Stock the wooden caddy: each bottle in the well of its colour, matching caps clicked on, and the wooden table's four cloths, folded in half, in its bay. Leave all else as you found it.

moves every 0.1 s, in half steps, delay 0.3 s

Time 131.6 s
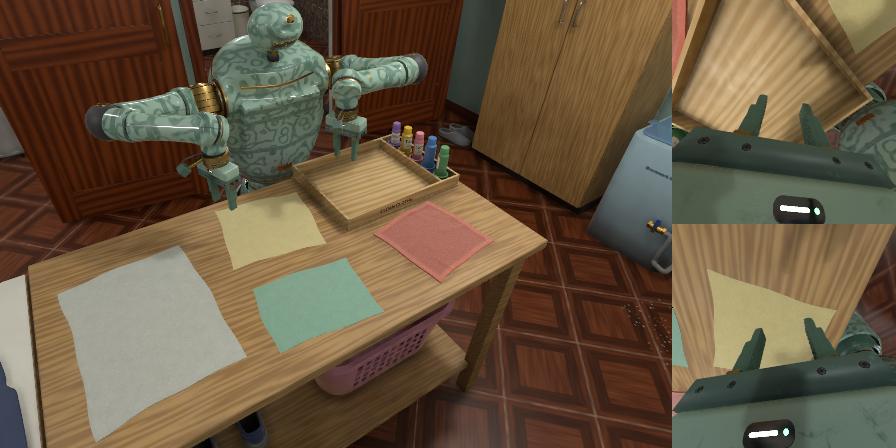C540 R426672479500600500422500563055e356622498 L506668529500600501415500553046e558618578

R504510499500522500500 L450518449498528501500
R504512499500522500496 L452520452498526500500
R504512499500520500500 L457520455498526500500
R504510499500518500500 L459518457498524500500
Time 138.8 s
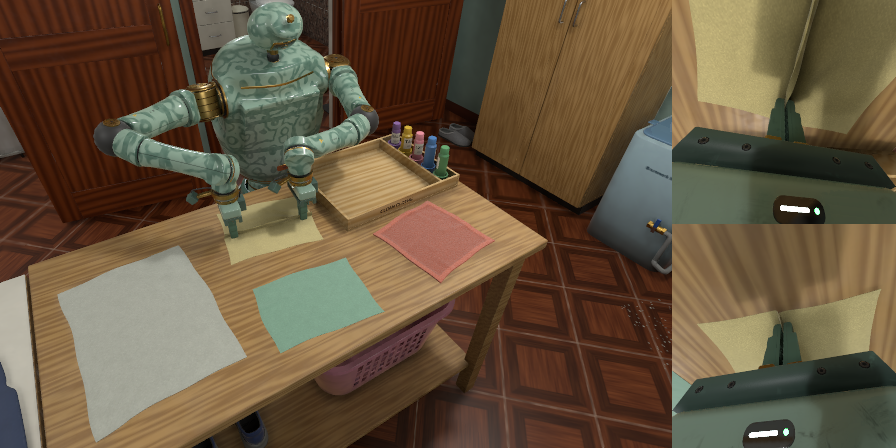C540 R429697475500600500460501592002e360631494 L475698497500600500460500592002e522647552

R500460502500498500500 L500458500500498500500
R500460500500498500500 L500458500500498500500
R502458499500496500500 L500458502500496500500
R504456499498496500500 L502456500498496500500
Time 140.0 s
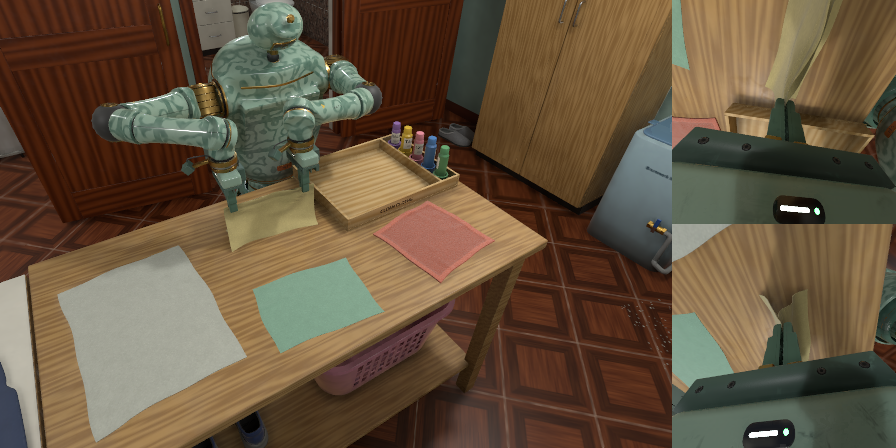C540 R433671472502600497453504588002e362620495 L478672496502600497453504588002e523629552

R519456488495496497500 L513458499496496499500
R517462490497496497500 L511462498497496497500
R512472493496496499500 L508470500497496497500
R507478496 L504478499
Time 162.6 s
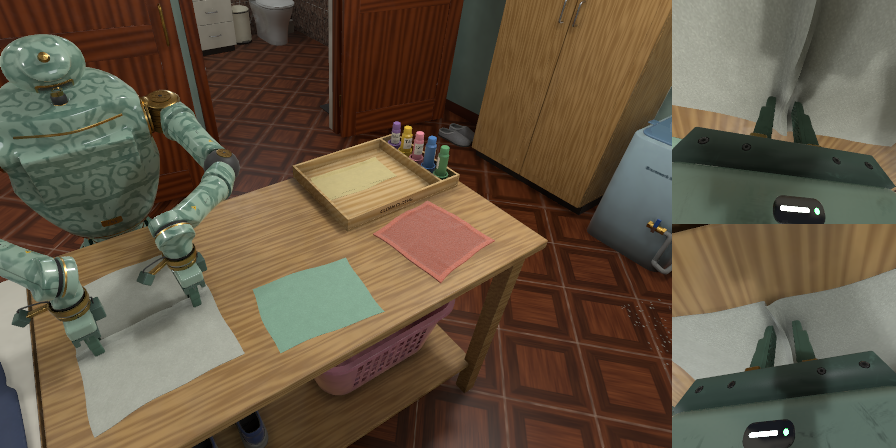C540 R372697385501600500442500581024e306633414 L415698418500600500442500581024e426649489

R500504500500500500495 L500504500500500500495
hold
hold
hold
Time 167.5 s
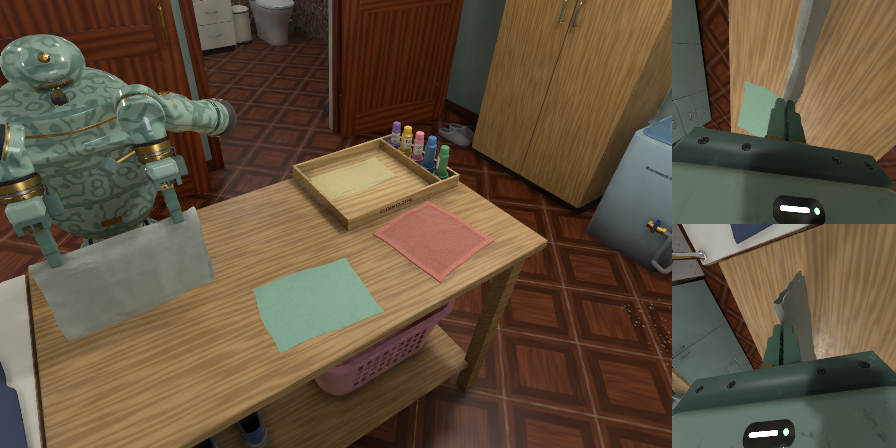C540 R376635386516595474449531580002e299599421 L420636417516595474449531581003e427616493

hold
hold
hold
hold
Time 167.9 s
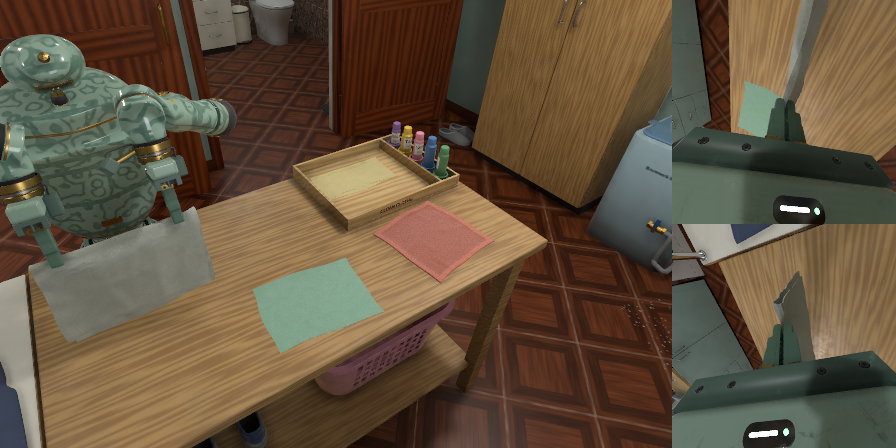C540 R376635387516595474449531580002e299599421 L420636417516595474449531581003e427616493

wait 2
B500503500
B499507500
B499513500
B498518500
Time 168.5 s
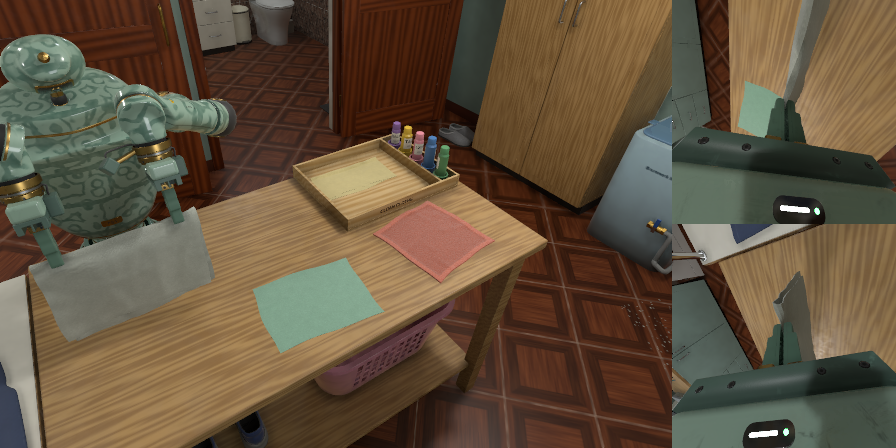C540 R376635387516595474449531580002e299599421 L420636417516595474449531581003e427616493

B498524500
B497529500
B497534500
B497538501
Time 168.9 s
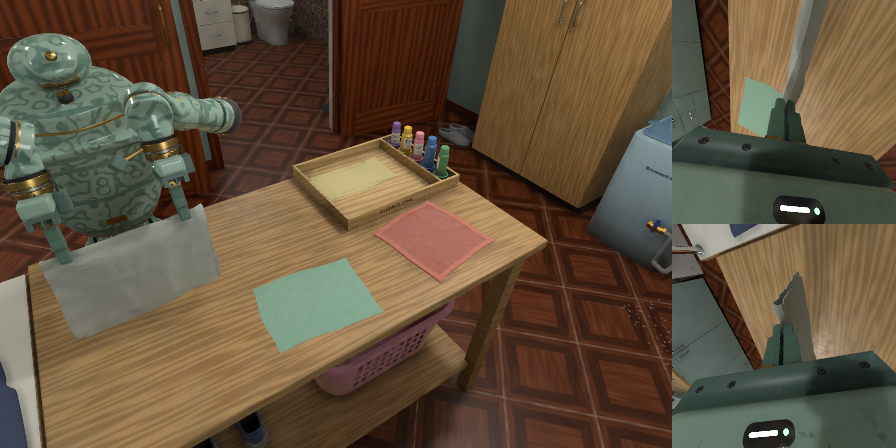C540 R380635389516595474449531580002e303599424 L424636419517595474449531581003e431616496

B496542501
B496547500
B495551500
B495554500
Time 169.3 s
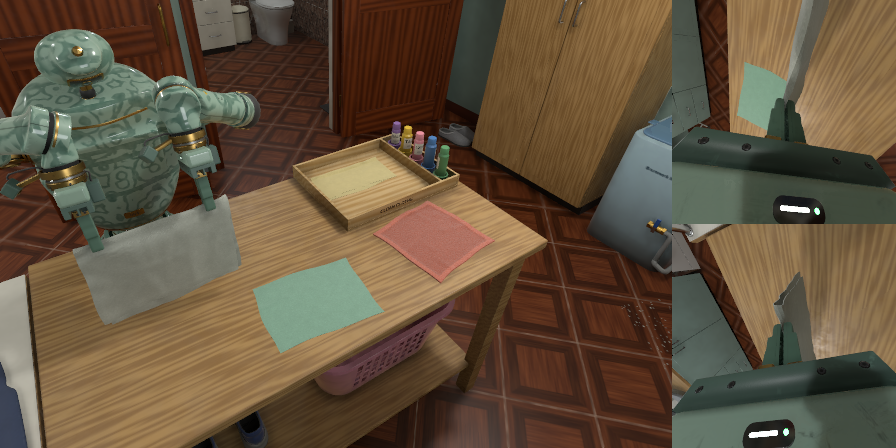C540 R392635398516595474449531580002e315599432 L436636428517595474449531580003e443616505

B495558501
B495560501
B494562500
B494565500
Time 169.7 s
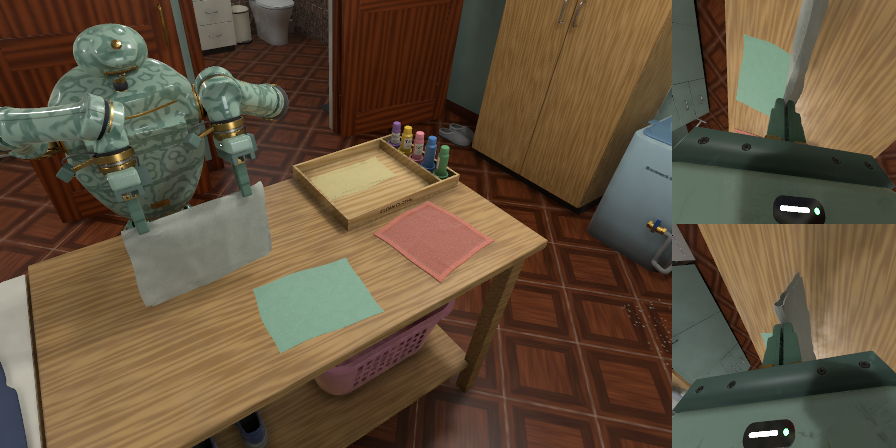C540 R409635411516595474449531580002e332599445 L453636441517595474449531580003e460616518

B494566501
B494567501
B494568500
B494568500
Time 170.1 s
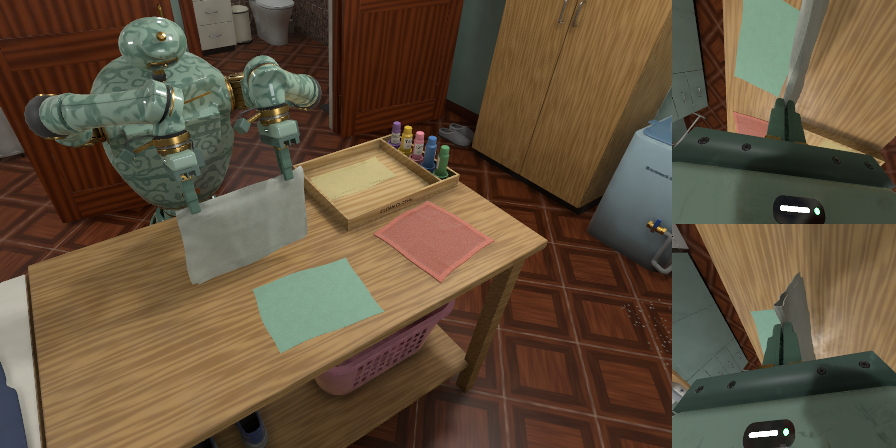C540 R431635427516595474449531580002e354599461 L475636457517595474449531580003e482616534

B494569500
B494568501
B494567501
B494565501
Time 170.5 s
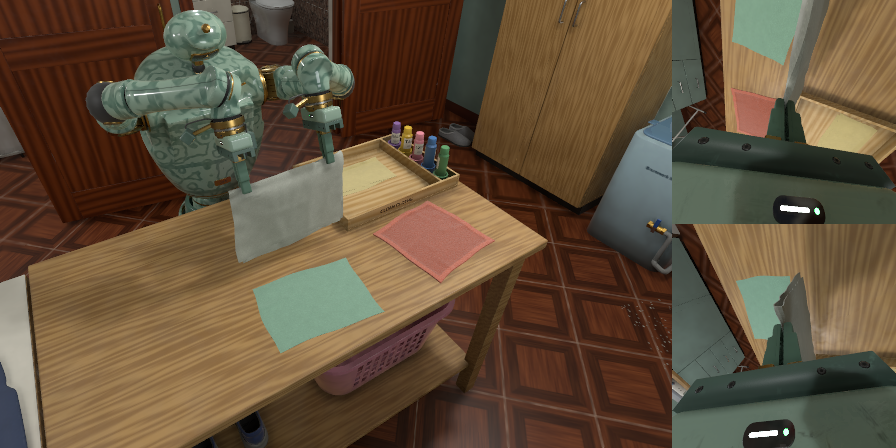C540 R454635444516595474449531580002e377599479 L499636475517595474449531580003e505616552

B494564500
B494561500
B495559500
B495556501
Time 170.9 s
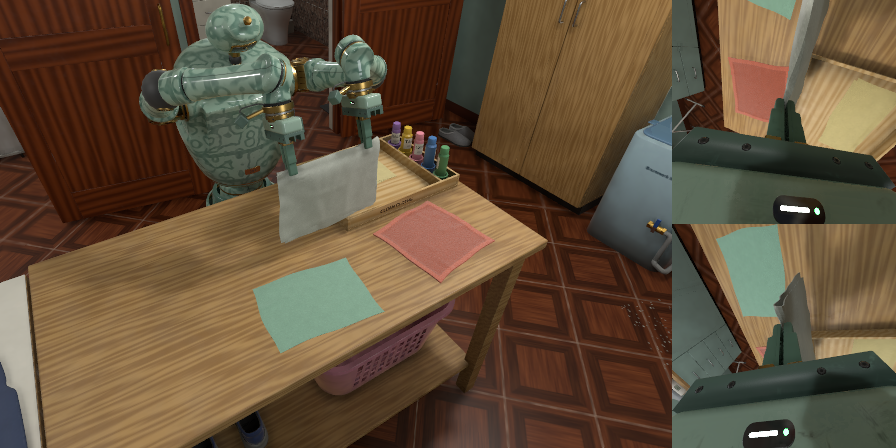C540 R478635462516595474449531580002e401599496 L522636492517595474449531580003e529616569

B495553501
B495549501
B496545500
B497540500
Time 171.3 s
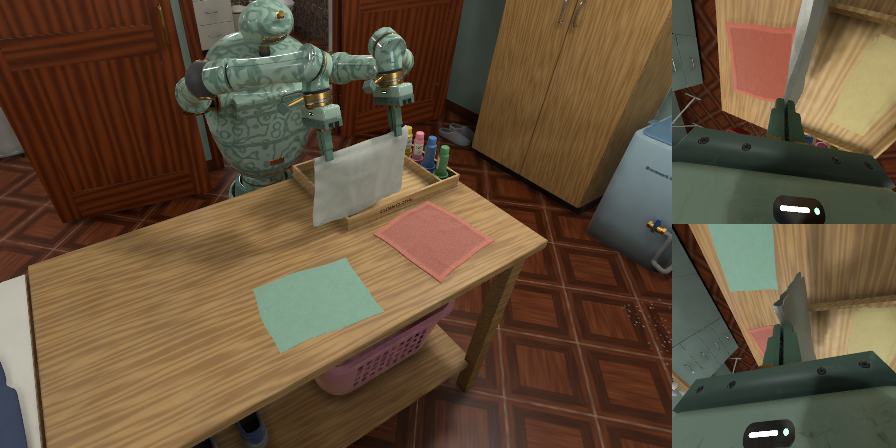C540 R499635477516595474449531580002e421599511 L543636508517595474449531580003e549616585

B497536500
B497531500
B497526500
B498521500
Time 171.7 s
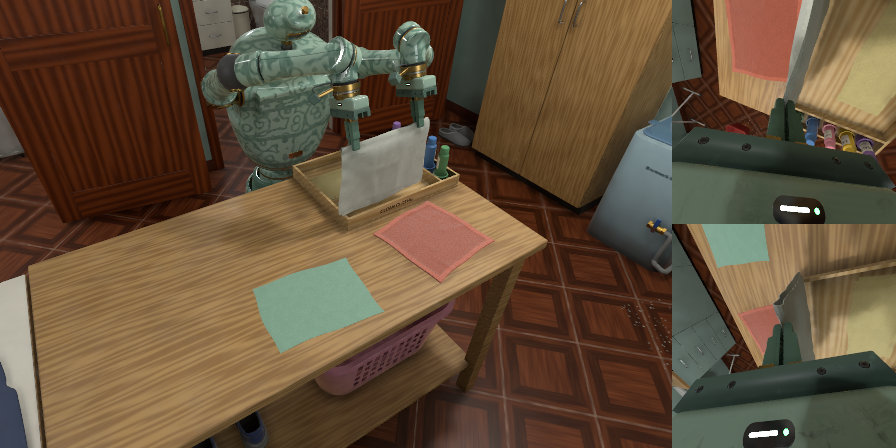C540 R515635490516595474448531580002e437599523 L559636520517595474449531580003e565616597

B499515500
B499510500
hold
hold
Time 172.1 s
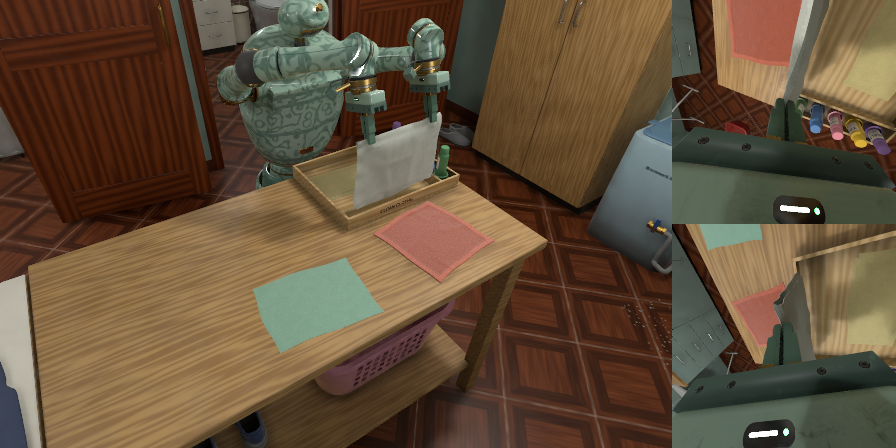C540 R524635497516595474448531580002e446599530 L568636527517595474449531580003e574616604

hold
hold
hold
hold
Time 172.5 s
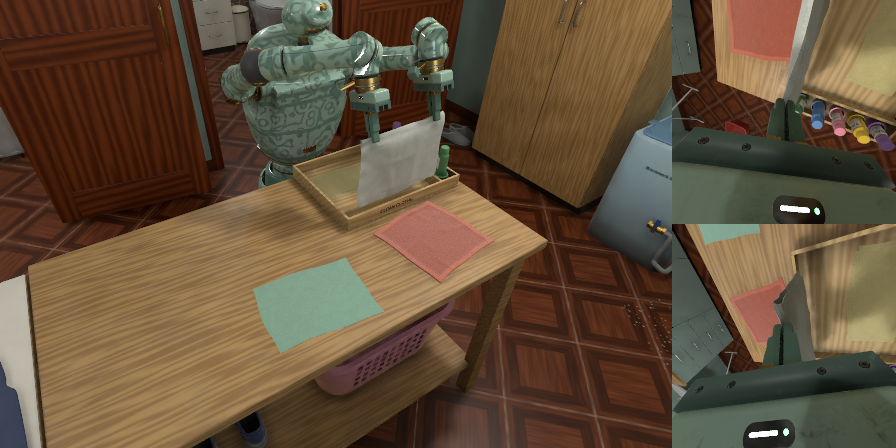C540 R526635498516595474448531580002e449599532 L570636529517595474449531580003e576616605

hold
hold
hold
R496504499 L496504499
R493510494 L493510494
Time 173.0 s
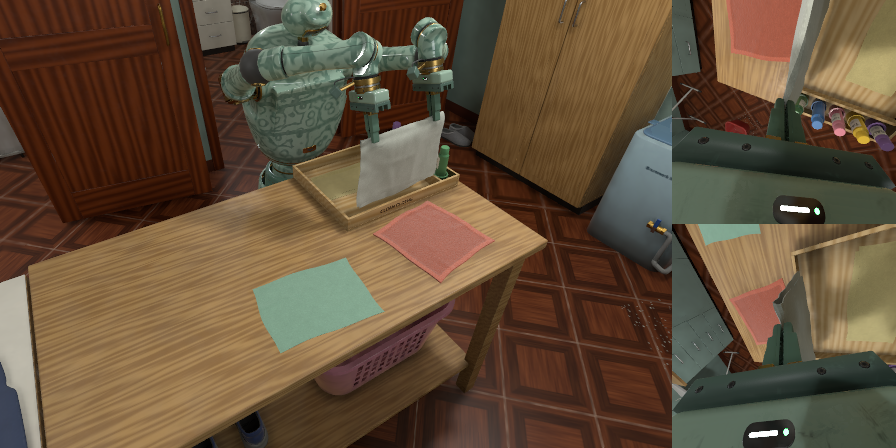C540 R526635498517595474448531580002e448599532 L570636528517595474449531580003e576616605

R490514491 L490514489
R488518491499502498500 L488518489498502500500
R488520491 L488520489
R488522489 L490520489
R490522491 L492522492499500498500
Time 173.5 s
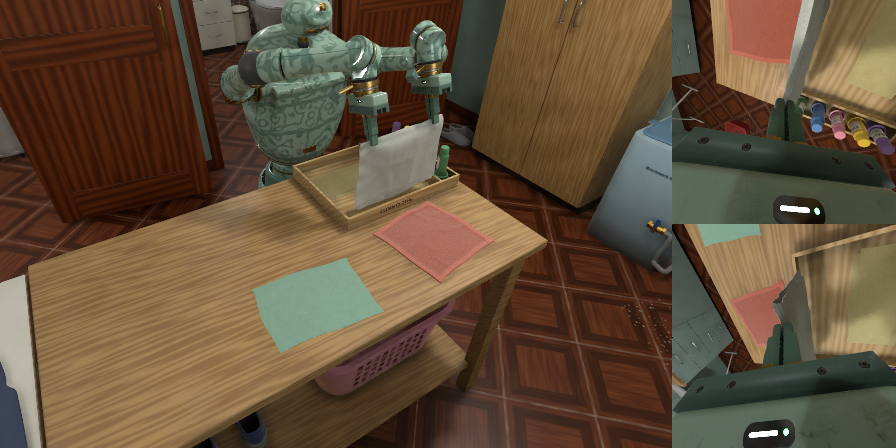C540 R525637497517595474448531580002e447600531 L569638527517595474449531580003e576618604

R493522496498500500500 L493522494
R493520504 L495522503498500500500
R493522511498502500500 L493522511496500499500
R490524516 L490522518
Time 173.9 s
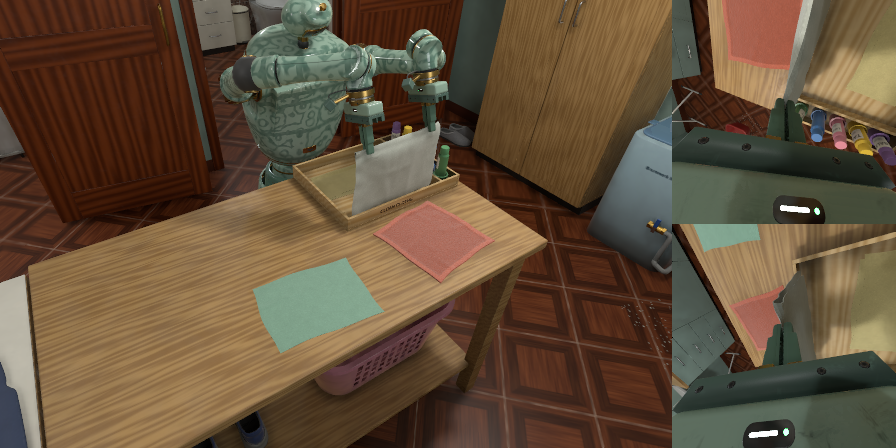C540 R523642495517595473449532580002e444603528 L567643525517595473450532580003e575621603

R487524522499500498500 L487524522
R484522525 L484524523498500500500
R483522527498500500500 L484522525
R483522527496500499500 L485520527499500498500
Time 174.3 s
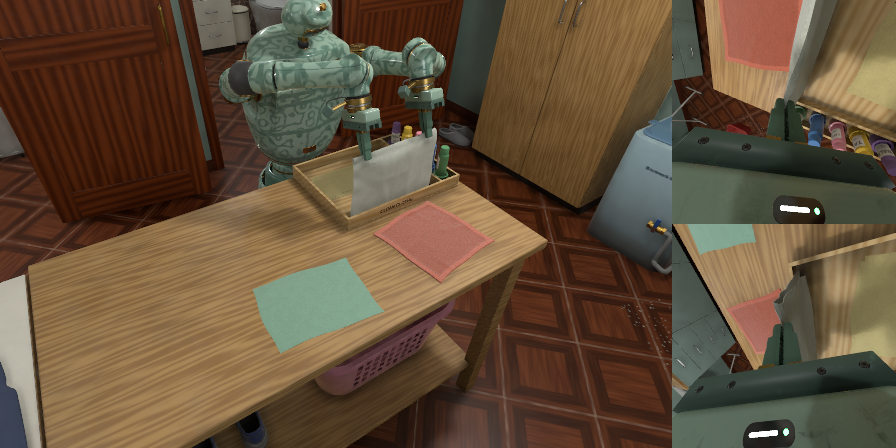C540 R521648496517594472450533580002e440605526 L565648526518594471450534580003e578625605

R483522529 L483520527
R481520528 L481522528498500500500
R481520528498500500500 L483522529
R483520529 L483520529498500500500
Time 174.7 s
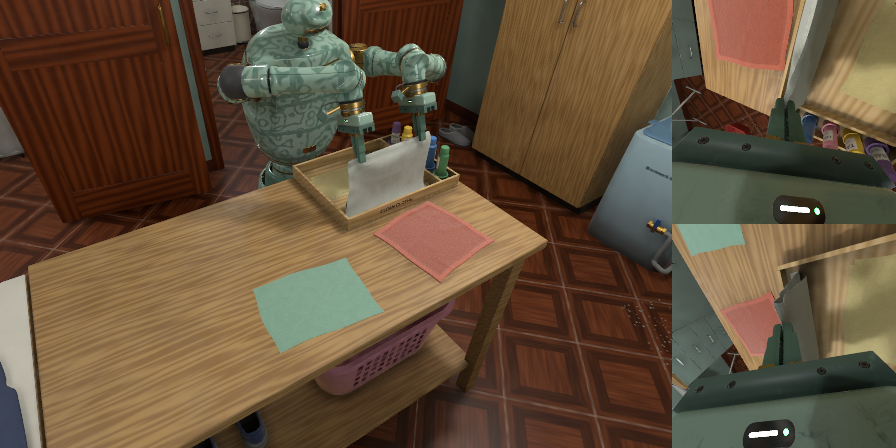C540 R518653501519593470450536579002e435606524 L562654532519593470450536579003e582627609

R483522527498500500500 L483520527
R482522525 L484522525499500498500
R483524527499500498500 L484524525499500498500
R483524527 L484524525499500498500
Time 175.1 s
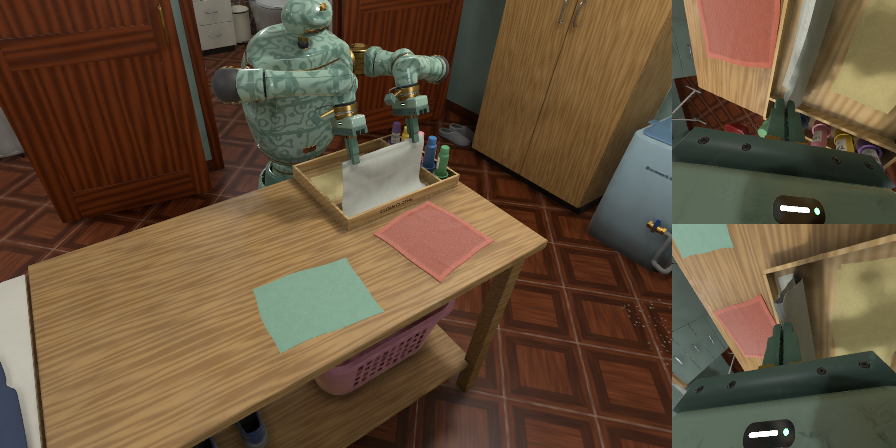C540 R514657507520593469450537579002e430608522 L559658537520593469450537578003e585629612

R483524527496500499500 L483524527499500498500
R484524525496500499500 L483524527499500498500
R484526525 L484526525499500498500e506518508
R484526525499500498500 L486526523499500498500
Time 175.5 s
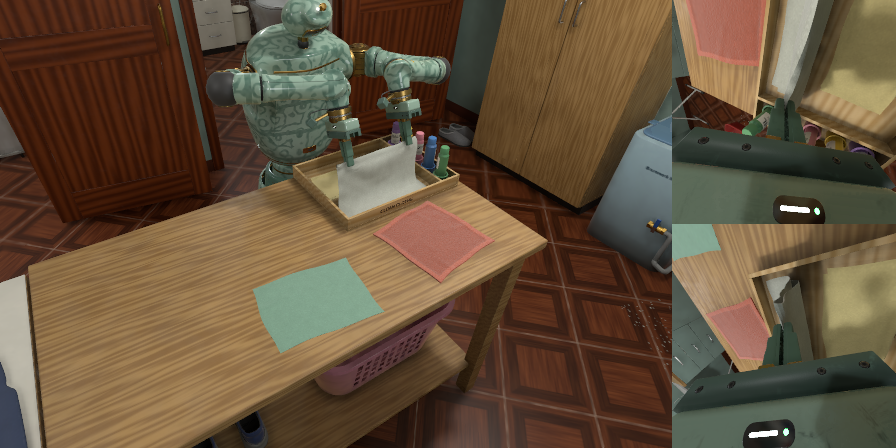C540 R511663513521592468451539578002e427610521 L555664543521592467451539578003e587632615

R486526525497500497500 L486524523499498496500
R486522523 L486522523499498496500
R485520521498500500500 L487520522499500498500
R487518520498500500500 L489520520499500498500
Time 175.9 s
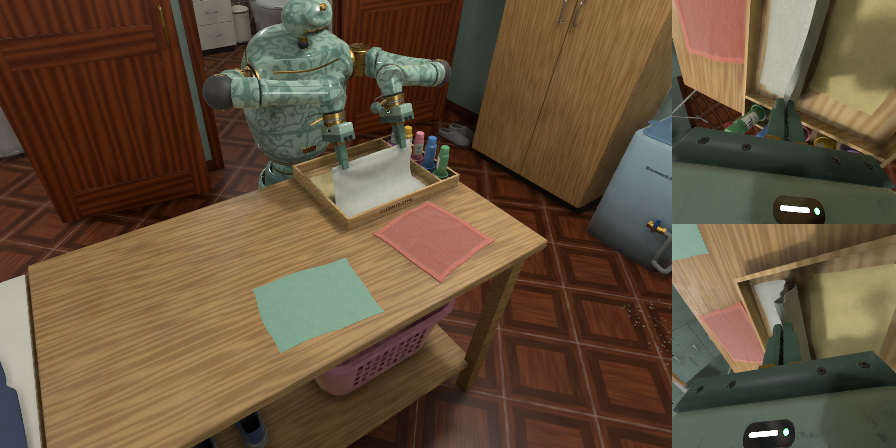C540 R507669518522591466452541577002e425612520 L552670548523591466452541577003e589635617

R490516516 L490516516499500498500
R491514514498500500500 L493512513
R493510511 L493510511
hold
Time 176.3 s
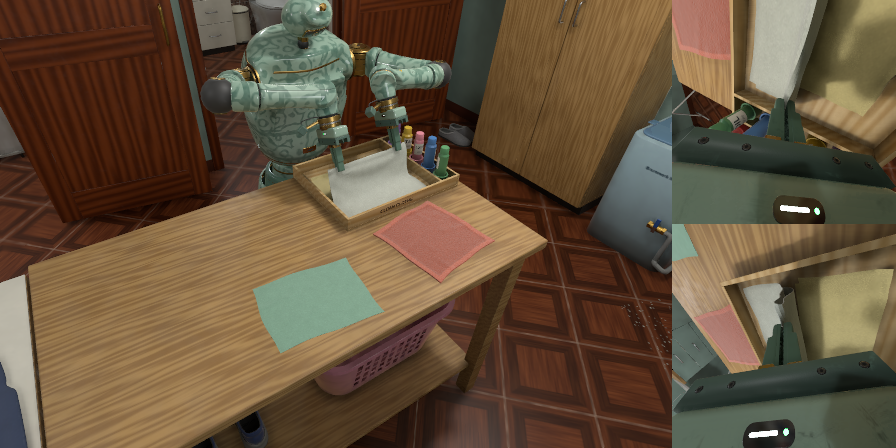C540 R505673522523590464452543577002e423614519 L549674553525590465452543577003e589636618

hold
hold
L500498502499500498500
R497502503 L499502504
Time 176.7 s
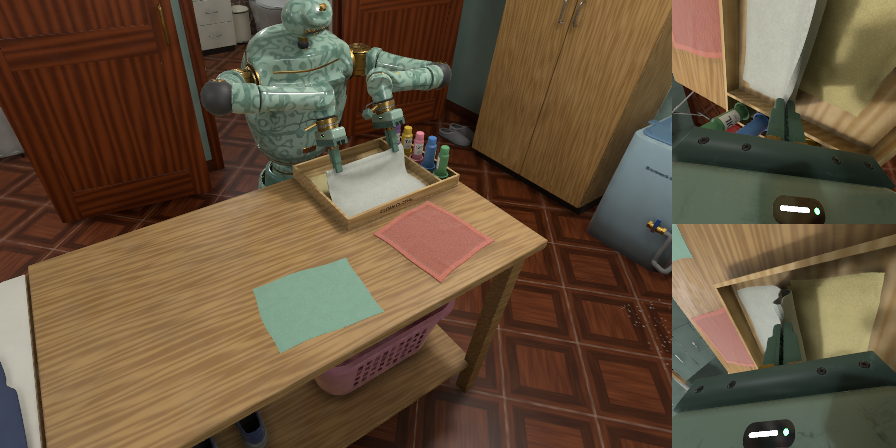C540 R503676524523590463452544576002e423614519 L548677555526590465452543577003e590637619

R494506509498500500500 L496506507
R491510512 L493510513500498498500
R490514516499500498500 L490514518499498496500
R487516520497500497500 L487516520
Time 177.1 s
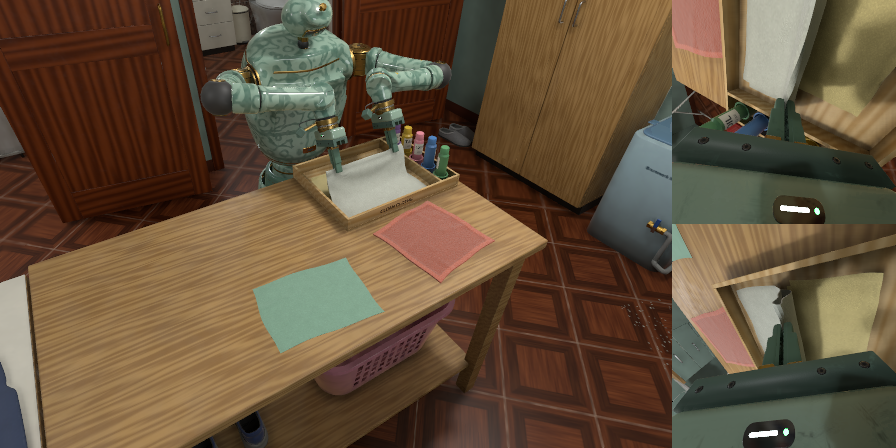C540 R503676525523590463452544576002e423614519 L548677555526590465453544576003e590637619

R487518522 L487518520499498496500
R487518522 L489518522
R487518520498500500500 L489518522499498498500
R487518520 L487518520499500498500
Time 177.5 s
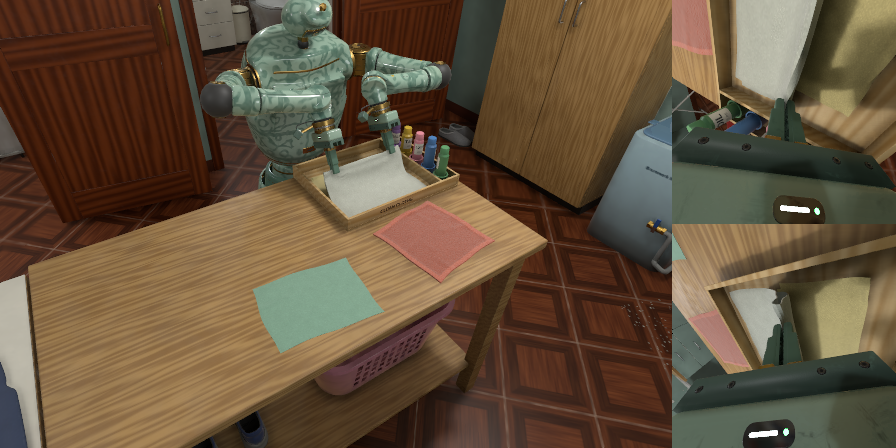C540 R501679528525589461453546575002e423616519 L546680558529589464453545576003e590637619

R487518520496500499500 L487518520499500496500
R487518520 L487520520
R487518520499502498500 L487520520499498498500
R485518519499502498500 L487518520e495512495
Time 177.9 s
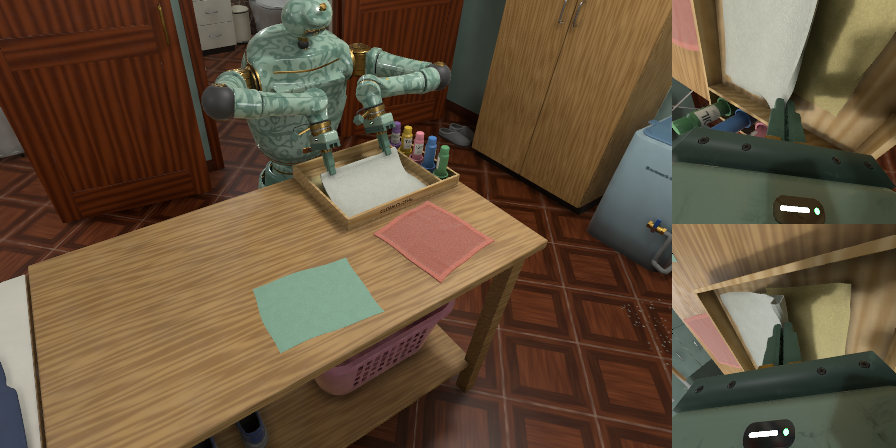C540 R498683532525588460453547575002e423617518 L543684563531588464453547575003e589638618

R485518519496500499500 L487516520499500498500
R488516516 L488514516499500498500
R491512512 L491512512499500498500
R494506507 L494508507
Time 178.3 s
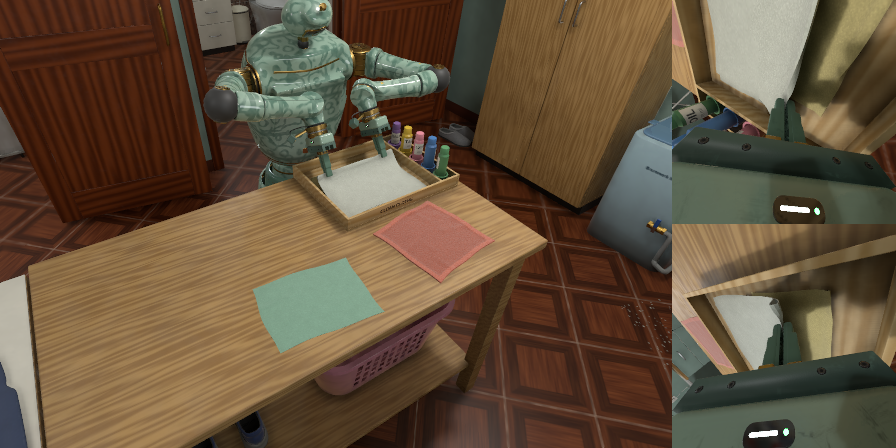C540 R496688536526587459454549574002e425619518 L540689567533587463453549574003e588639617

R497502503
hold
hold
R498498501499500498518 L500498502500500500518
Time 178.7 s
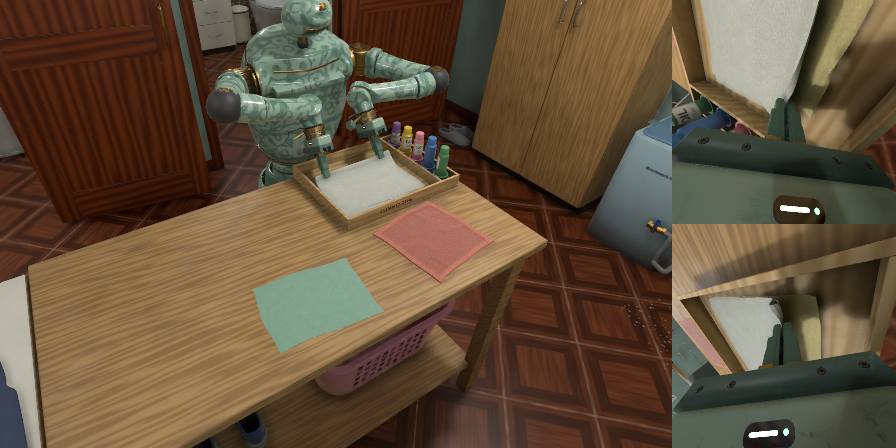C540 R494690538526587458454550574002e426620518 L539691569534586463454550574003e588640616

hold
R500498502500500500500
hold
L500500500
hold
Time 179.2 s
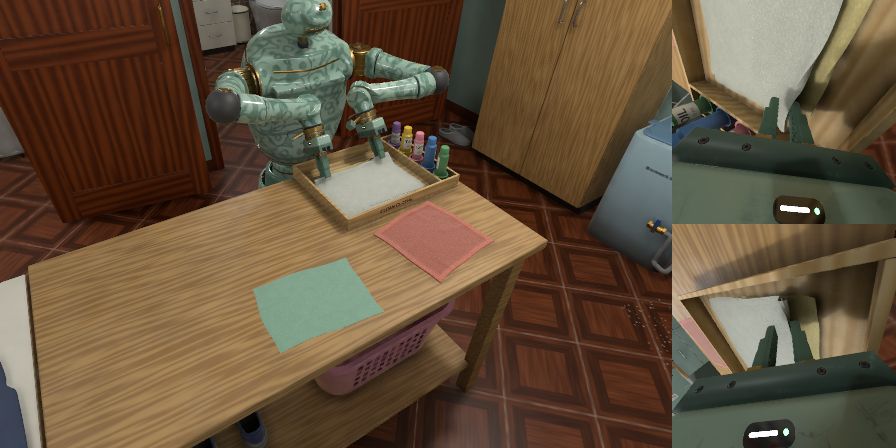C540 R494690539527586458454550573020e426620518 L539691569534586463454550574021e588640616

hold
R500500500
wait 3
R494486507 L494486507
R491472512 L491472512
R489462514 L488460516
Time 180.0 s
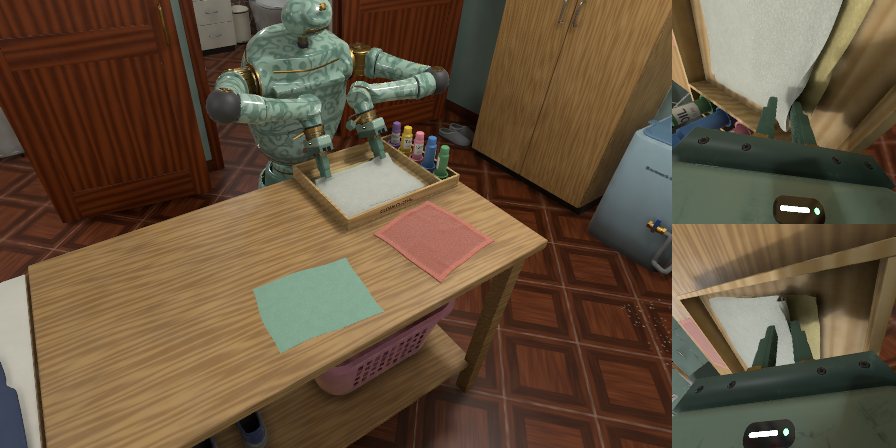C540 R494690538527587458454550573020e426620518 L539691569534586463454550574021e588640616

R488458516 L488458516
R491456512501500502500 L491456512501500502500
R496454509505500503506 L494454509503500505506
R499450506509500506500 L497450505508500508500e507468514
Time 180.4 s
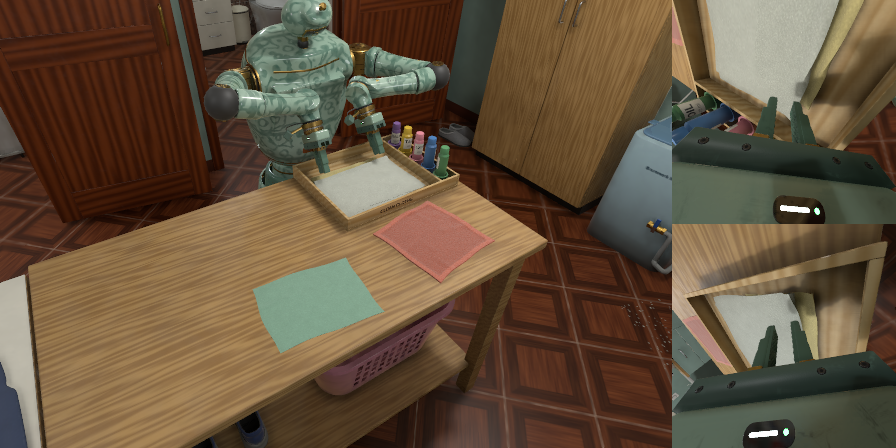C540 R493685540527587458454550573020e425617518 L537686571534586463454550574021e587635615

R500446502513500507506 L498446501512502511506e507474516
R500444498514500509500 L499444498513502513500
R503444497516500510505 L501444496513502515505
R503448497516500510500 L501448496511502515500
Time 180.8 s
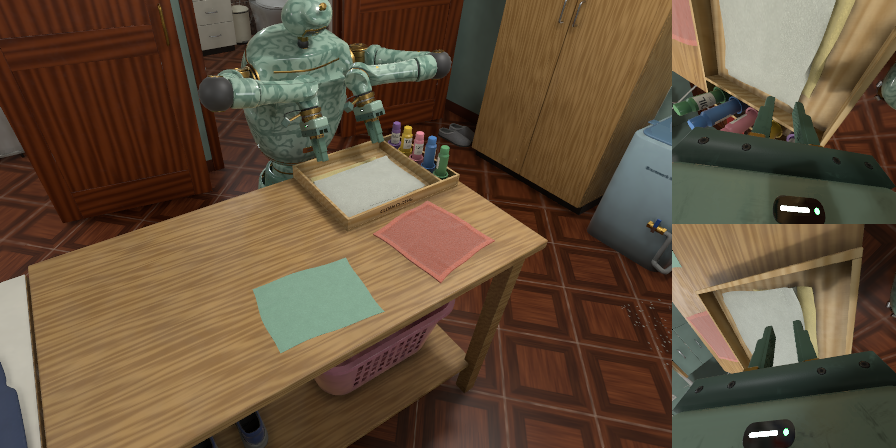C540 R491675542525589461453546575026e422611520 L536676573531588465453546575027e587626616

R503454495516500510503 L501454496511504515503
R503464495513500507500 L501462496509502512500
R502472499509500504500 L501472496506502508500
R500484500 L500486498503500503500
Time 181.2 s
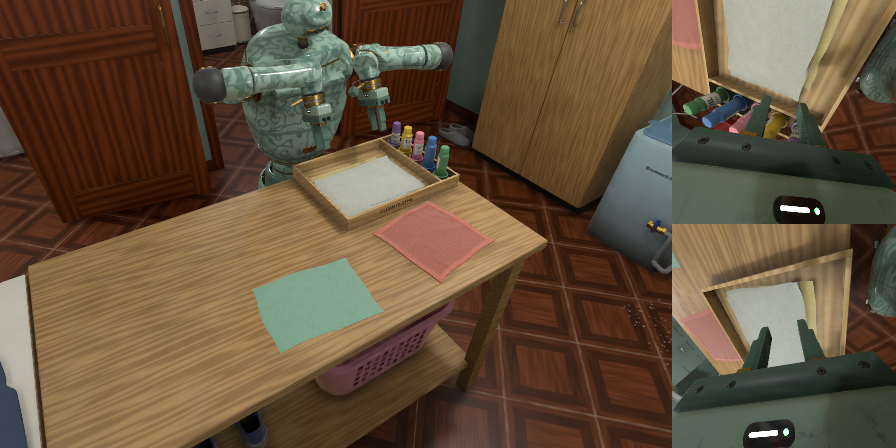C540 R492664542518594471450534580037e418607522 L536665572520594473450534580037e588621620

L500494500
L500498502500500500500
hold
R500496502500500502500 L500496500500500500503
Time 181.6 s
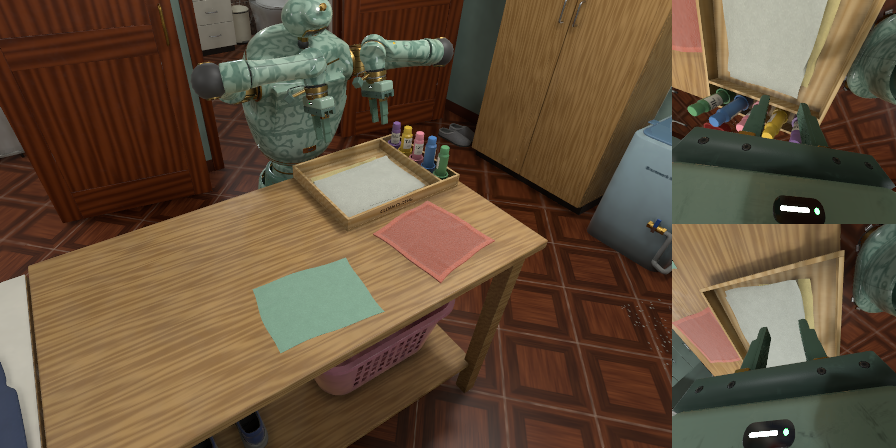C540 R492658541514597478449526582040e418605522 L536659571514597478449526582040e589618622

R508482500503500503500 L499482494503500503500
R519468498507500504504 L499468487509500504503
R523460499511500507500 L498462483511500507500
R523462499509500506500 L499462485509500506500
R514476501505500503500 L500476492
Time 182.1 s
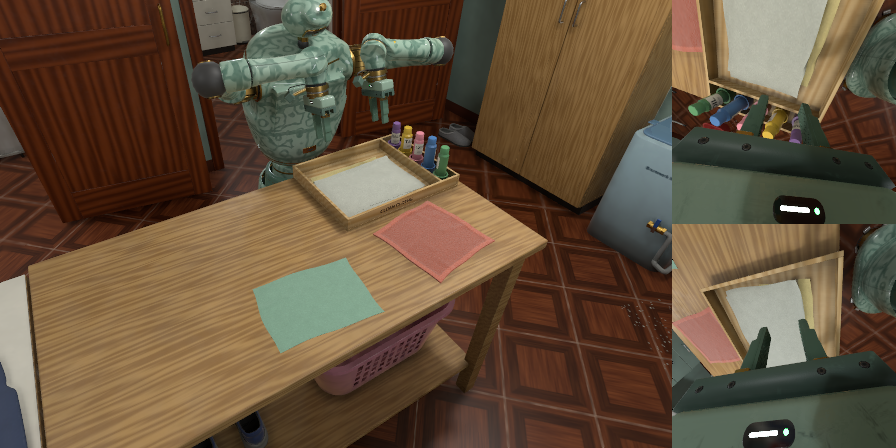C540 R493656541513597479449525582040e419604523 L536657570513597479448525582043e588617622

hold
L498498501500500500500
hold
hold
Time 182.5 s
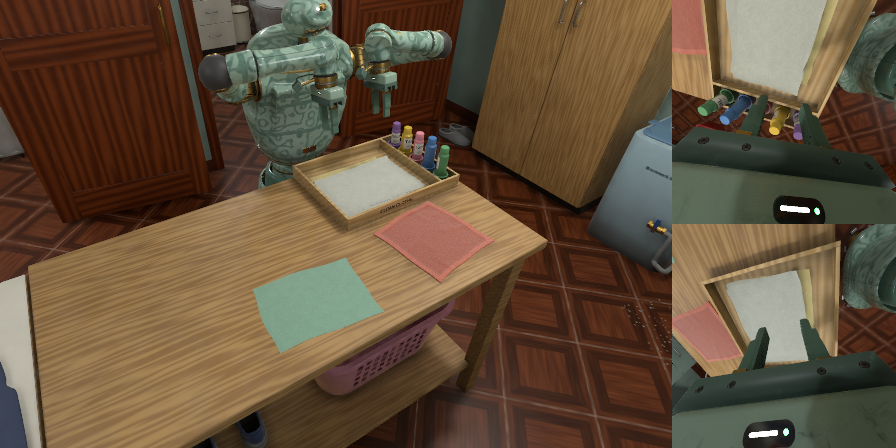C540 R497649541509598485448517583044e423601525 L536650567509598485448518583045e586612620

L500500500
hold
hold
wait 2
B500503498
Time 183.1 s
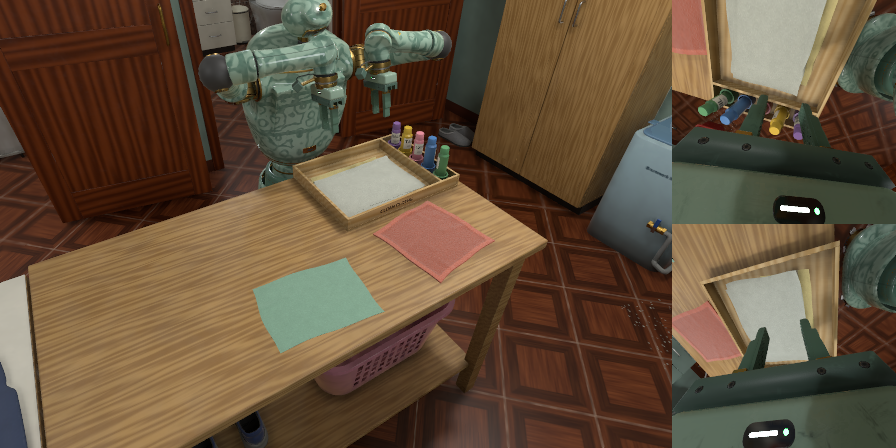C540 R497649541509598485448517583044e423601525 L536650567509598485448517583045e586612620

B499507495
B499510492
B499513490
B498516487
B498520485
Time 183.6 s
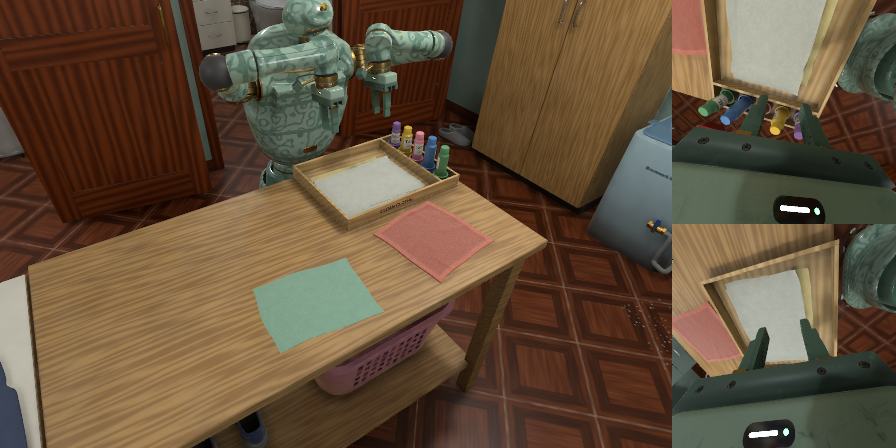C540 R498649541509598485448517584044e424601526 L537650568509598485448517584045e587612620

B498523482
B498526480
B497530477
B497533475
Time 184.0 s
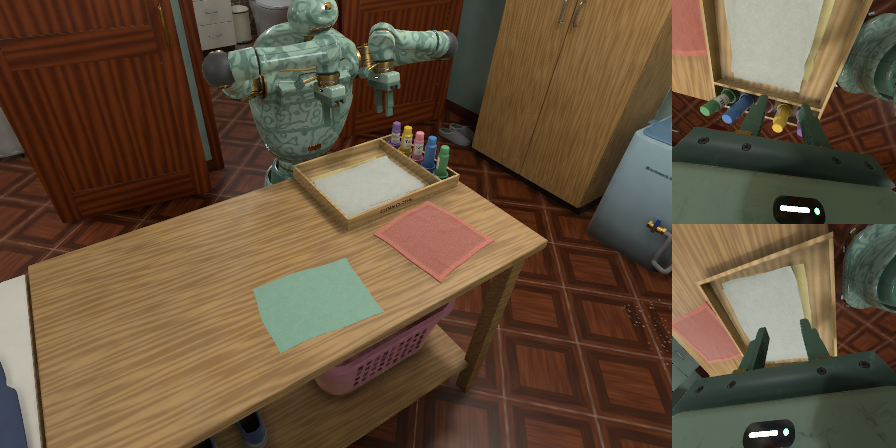C540 R499649544509598485452517586044e424601531 L539650569509598485452518586045e591612619

B497536473
B497538471
B497541469
B497544466
